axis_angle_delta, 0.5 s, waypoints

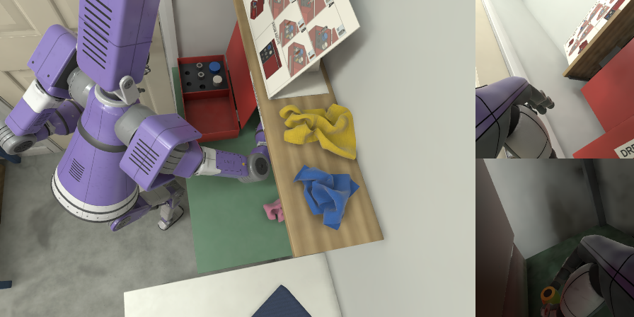R 561 -111 49, -31 76 -57, 94 35 -3, 9, tips 15 29 124, 16 61 125, 7 44 67, -10 41 58. L 285 200 101, 90 -22 -37, -36 9 -93, 96, tips 15 12 123, 21 -106 124, 4 -106 125, -13 -107 122. Base. Camera -83 -467 1113, 34 15 -93, 64 -76 11

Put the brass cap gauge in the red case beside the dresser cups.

right position: -1.4 -2.8 2.5; rotation: 0.09 -0.01 1.00 0.5; gripper: 0.0; thumb: 0.2 1.6 -0.5; index: 0.3 -1.5 -0.5; middle: 0.0 0.1 -0.4; ring: 0.0 0.2 -0.3
left position: 0.1 -0.1 0.1; thumb: 0.0 0.0 0.0; index: 0.0 0.0 0.0; middle: 0.0 0.0 0.0
base: 0.0 0.0 0.0
